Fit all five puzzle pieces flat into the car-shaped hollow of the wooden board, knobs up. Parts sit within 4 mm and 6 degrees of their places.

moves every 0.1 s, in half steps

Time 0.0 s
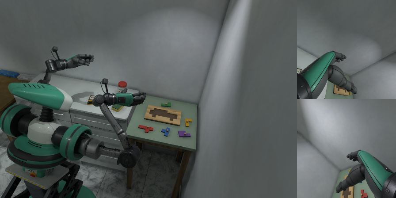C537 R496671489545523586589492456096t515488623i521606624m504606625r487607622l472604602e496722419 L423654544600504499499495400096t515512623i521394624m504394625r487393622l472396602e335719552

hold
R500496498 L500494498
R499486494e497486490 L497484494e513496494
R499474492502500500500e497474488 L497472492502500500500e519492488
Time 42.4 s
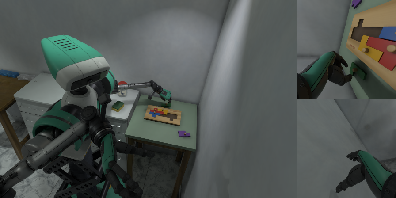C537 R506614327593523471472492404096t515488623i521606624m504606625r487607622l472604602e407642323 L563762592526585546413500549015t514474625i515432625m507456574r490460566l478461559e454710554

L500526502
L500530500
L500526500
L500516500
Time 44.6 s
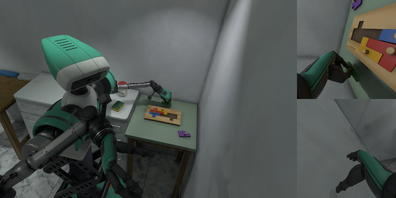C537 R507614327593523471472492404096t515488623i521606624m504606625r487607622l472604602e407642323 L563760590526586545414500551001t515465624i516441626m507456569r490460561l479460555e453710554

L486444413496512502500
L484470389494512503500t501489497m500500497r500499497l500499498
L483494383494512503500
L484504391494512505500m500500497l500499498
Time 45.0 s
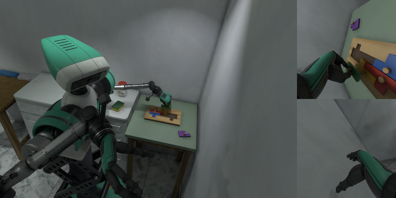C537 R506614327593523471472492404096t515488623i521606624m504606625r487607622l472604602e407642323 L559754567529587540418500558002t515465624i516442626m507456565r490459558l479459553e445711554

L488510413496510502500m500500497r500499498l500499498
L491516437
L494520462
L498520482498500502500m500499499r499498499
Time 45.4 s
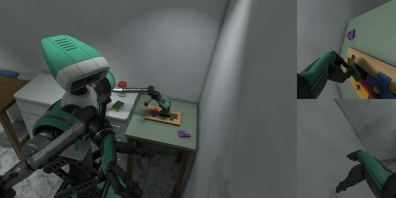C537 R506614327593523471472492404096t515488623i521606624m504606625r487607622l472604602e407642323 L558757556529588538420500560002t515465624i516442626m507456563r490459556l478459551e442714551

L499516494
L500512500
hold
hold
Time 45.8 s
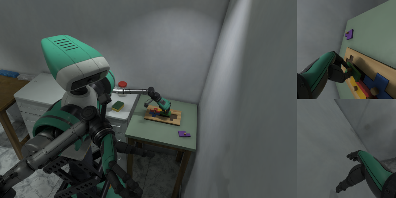C537 R506614327593523471472492404096t515488623i521606624m504606625r487607622l472604602e407642323 L558760555528588537420500560002t515465624i516442626m507455562r490457556l478459551e443714550

hold
hold
L498502500499498492500
L496506500499496488500
L496506500499498490500
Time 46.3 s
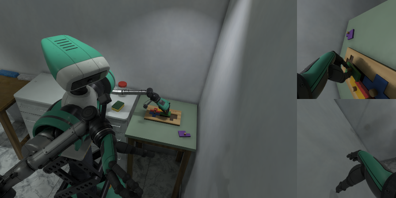C537 R506614327593523471472492404096t515488623i521606624m504606625r487607622l472604602e407642323 L557760555532587537419505559002t515465624i516442626m507455562r490457556l478459551e441715549

L498504502
L500506502
L500510500
L500510500
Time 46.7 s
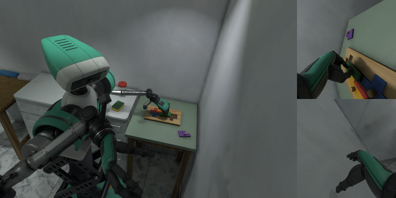C537 R506614327593523471472492404096t515488623i521606624m504606625r487607622l472604602e407642323 L557762556533587537420506559002t515465624i516442626m507455562r490457556l478459551e440716548

L500510500
L500508500t502488496
L500506500
L500504500
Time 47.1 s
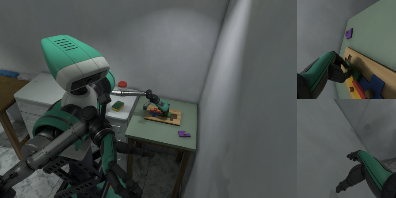C537 R506614327593523471472492404096t515488623i521606624m504606625r487607622l472604602e407642323 L557764556534587537420506559002t515465624i516441626m507455562r490457556l478459551e440716548

hold
L500502502
L500502504
L500504502e501506494
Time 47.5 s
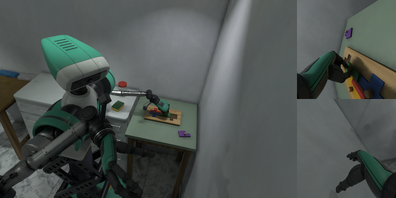C537 R506614327593523471472492404096t515488623i521606624m504606625r487607622l472604602e407642323 L558764556533587537420506559002t515465624i516441626m507455562r490457556l478459551e440716548

L500504500
L498506498506500497500
L495508494510500497500
L495508494508500497500
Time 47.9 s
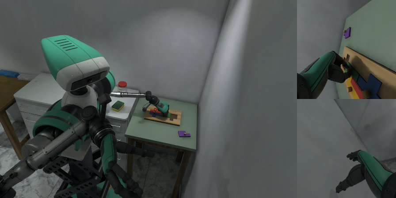C537 R506614327593523471472492404096t515488623i521606624m504606625r487607622l472604602e407642323 L557766556535584541420504560002t515465624i516441626m507455562r490457556l478459551e439718546

L498506498
hold
hold
hold
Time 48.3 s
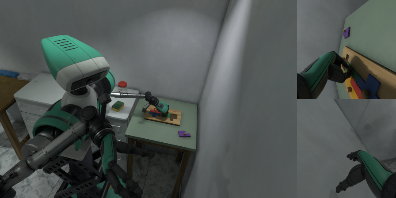C537 R506614327593523471472492404096t515488623i521606624m504606625r487607622l472604602e407642323 L557766556535584541420504560002t515465624i516441626m507455562r490457556l478459551e439718546

L500502502494500501500
L502502504488500503500t503489497
L502502504
L500502502
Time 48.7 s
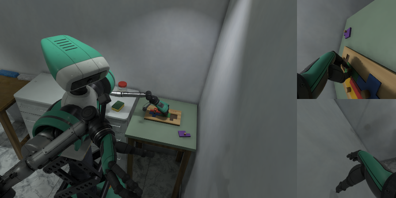C537 R506614327593523471472492404096t515488623i521606624m504606625r487607622l472604602e407642323 L557766556534586537420506559002t515465624i516442626m507455562r490457556l478459551e440717547

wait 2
Lt503491497i501509497
Lt501497499i500503499
L500500500t500501500i500499500
L500498500t500501500i500499500
L500494502t500502500i500498500
L502488500t500502500i500498500
L504466496t500505500i499494500m500500502r500501501l500501501
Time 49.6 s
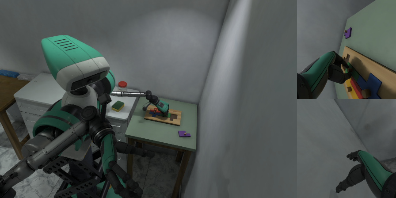C537 R506614327593523471472492404096t515488623i521606624m504606625r487607622l472604602e407642323 L557765556534587537420506559006t515468624i516439626m507455562r490457556l478459551e440717547

L510446485500496500500t500507500i499493500m500503504r500501502l501502503
L531448456500480502500t500505500m500500505r500502506l501502505
L554462428502464502500m500502505r500501504l500501503
L568480410504454502500m499500507r500502504l500500502
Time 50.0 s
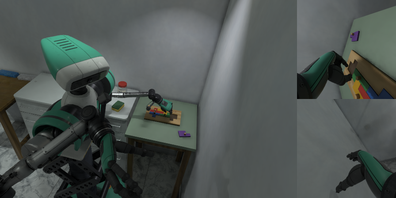C537 R506613328593523471472492404096t515488623i521606624m504606625r487607622l472604602e407642323 L563756548528587541413505548015t515474624i515432626m507456567r490459561l478461555e446721543

L572490405504452502500r500502503l500500502
L573496401504450502500m499499504r500501503
L572498401504450504500
L573498399502452504500m500500502r500500502l501500502
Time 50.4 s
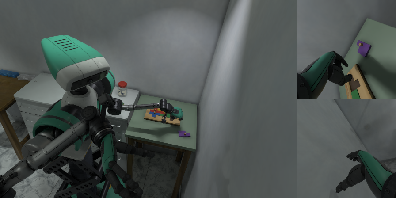C537 R506614327593523471472492404096t515488623i521606624m504606625r487607622l472604602e407642323 L577755529510586550401502515015t515474624i515431626m506457573r490461564l478461557e466728520

L572500401502454504500r500500502e609474413
L565510412504460502500m500500501r500499501e600458445
L551520432504468502500r500499501l500500501e585454464
L530528460502480500500e552464482
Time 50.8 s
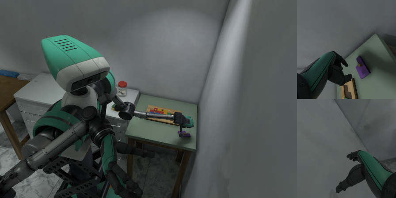C537 R507614327593523471472492404096t515488623i521606624m504606625r487607622l472604602e407642323 L590757511493585552401500486015t515474624i515431626m506457574r490460566l479461559e487721506

L512530483500492500500e523484493
L502522496
L500514498498500500500
hold
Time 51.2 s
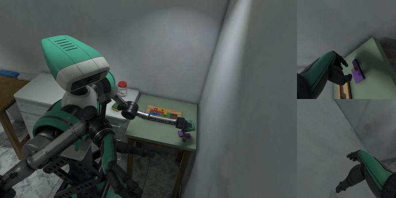C537 R506614327593523471472492404096t515488623i521606624m504606625r487607622l472604602e407642323 L591762509491585551402500482015t515474624i515431626m506457574r490460566l479461559e490719505

hold
hold
hold
L500512502
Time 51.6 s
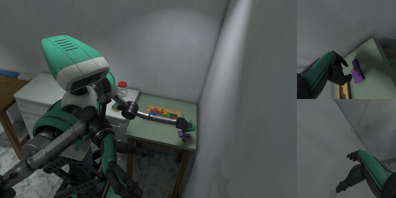C537 R506614327593523471472492404096t515488623i521606624m504606625r487607622l472604602e407642323 L591762508491585551402500482015t515474624i515431626m506457574r490460566l479461559e490719505

L502524502
L502528502500502500500
L500522500
L500516500
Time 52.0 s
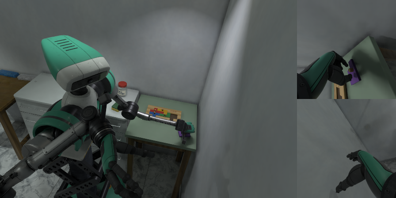C537 R507614327593523471472492404096t515488623i521606624m504606625r487607622l472604602e407642323 L591767509491585551402500483015t515474624i515431626m506457574r490460566l479461559e490719505

L500508500e503496508
L500502500
hold
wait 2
Lt500497500i500504500
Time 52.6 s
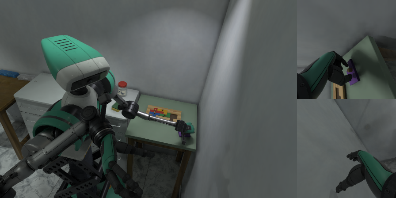C537 R506614327593523471472492404096t515488623i521606624m504606625r487607622l472604602e407642323 L591768509491585551402500483015t515474624i515431626m506457574r490460566l479461559e491718506

Lt500495500i500507500
hold
Lt500496500i500507499
Lt500496500i501507500
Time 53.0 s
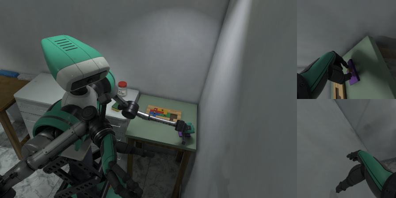C537 R506614327593523471472492404096t515488623i521606624m504606625r487607622l472604602e407642323 L591768509491585551402500483006t515469624i515439626m506457574r490460566l479461559e491718506

Lt500496500i501506500
Lt500496500i500502500
L498496500t500496499i500505498
L498476500500502500500t501492497i501509496m500500497r500500498l500500498
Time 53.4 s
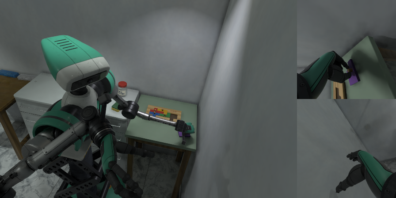C537 R506614327593523471472492404096t515488623i521606624m504606625r487607622l472604602e407642323 L591768509491585551402500483003t515467625i516442626m506457574r490460566l479461559e491718506

L498452504500508500500t501489496i502512495r500500497l501500497
L493440513502528500500i502511496m500500497
L485446526502550502500t501488497m500500497r500500497l501499497
L476462539502562504500m500500497r500500497
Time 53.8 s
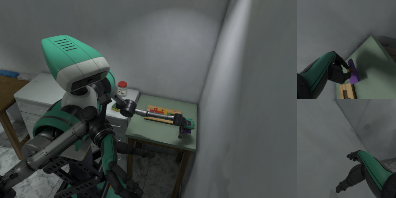C537 R507614327593523471472492404096t515488623i521606624m504606625r487607622l472604602e407642323 L590758511501585553400500502002t515467624i516443625m506456571r490460563l479461556e485721514

L471476549502564504500m500500497l500500498
L470490554504566502500t501488496m500500497r500500497l500500498
L470496556504566500500
L470500556502566500500m500500497r500499497l500499498
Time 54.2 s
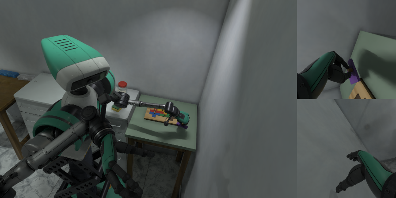C537 R506614327593523471472492404096t515488623i521606624m504606625r487607622l472604602e407642323 L585754521524583550412498547002t515466624i516443625m506456567r490460559l479460553e473719535

L470500558502566502500
L468500560502566502500m500500497l500499498
L470500560502564500500r500499499
L471500562502564500500
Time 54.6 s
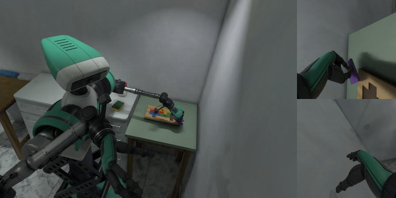C537 R506614327593523471472492404096t515488623i521606624m504606625r487607622l472604602e407642323 L579754532545582536443496582002t515466624i516443625m506456564r490459557l478459551e465705555

L473500563502564500500t502489497m500499498l500499499
L475498565500564498500r499499499
L475500563500564498500
L478502557500558496500
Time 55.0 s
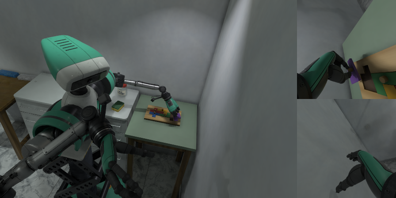C537 R506614327593523471472492404096t515488623i521606624m504606625r487607622l472604602e407642323 L574754544557581514485494599002t516466624i516443625m506455562r490458556l478458551e464698560

L479506551500550498500
L483512542500534498500t500495498i501505498r500499499
L485518532500518500500
L503496492500494500500t499501502i499498503m500501512r500502510l501503509
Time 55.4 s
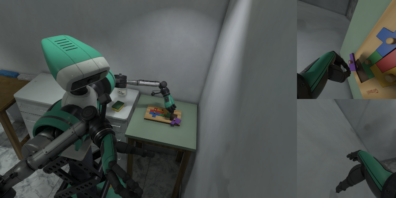C537 R507614327593523471472492404096t515488623i521606624m504606625r487607622l472604602e407642323 L571757552561580498511494599000t516460623i517449623m506455562r490457556l478458550e469699558

hold
L505490487t499499501i500501501
Lt499496500
Lt500496499i501506498
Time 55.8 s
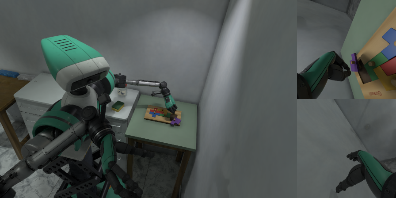C537 R506614327593523471472492404096t515488623i521606624m504606625r487607622l472604602e407642323 L572755550561580501506494600000t515461625i517448626m506456574r490460566l479461559e467699559

L500500498500500502500
L503502488498498504500t501502499i500499500
L506504477496496504500t500509500i499489501
L508508465497492506500t500513500i498481501
